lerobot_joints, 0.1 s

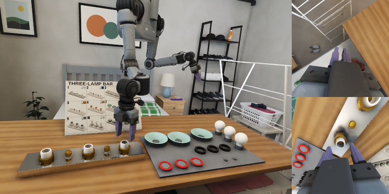R joints 6 1 52 83 58 -85 -15, 244 -570 99, 0 0 -100, -100 10 0, 59. L joints -14 10 1 124 -5 -82 4, 438 301 271, 48 13 -87, -4 -98 -17, 14. Torso joints 780. Base. Camera 558 -1138 446, -37 90 -26, 92 40 8
{"right_j1.pos": 6.1, "right_j2.pos": 1.1, "right_j3.pos": 52.0, "right_j4.pos": 82.8, "right_j5.pos": 58.4, "right_j6.pos": -85.2, "right_j7.pos": -14.6, "right_grip.pos": 63, "left_j1.pos": -14.0, "left_j2.pos": 9.6, "left_j3.pos": 1.4, "left_j4.pos": 124.1, "left_j5.pos": -5.1, "left_j6.pos": -81.8, "left_j7.pos": 3.8, "left_grip.pos": 15, "t1.pos": 779.5, "forward.pos": 0.0, "left.pos": 0.0, "turn_left.pos": 0.0}

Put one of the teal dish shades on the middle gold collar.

{"right_j1.pos": 6.3, "right_j2.pos": 1.2, "right_j3.pos": 51.9, "right_j4.pos": 82.7, "right_j5.pos": 58.4, "right_j6.pos": -85.2, "right_j7.pos": -14.5, "right_grip.pos": 63, "left_j1.pos": -13.6, "left_j2.pos": 9.6, "left_j3.pos": 1.3, "left_j4.pos": 123.9, "left_j5.pos": -5.1, "left_j6.pos": -81.9, "left_j7.pos": 3.7, "left_grip.pos": 15, "t1.pos": 779.5, "forward.pos": 5.3, "left.pos": -1.1, "turn_left.pos": 0.6}
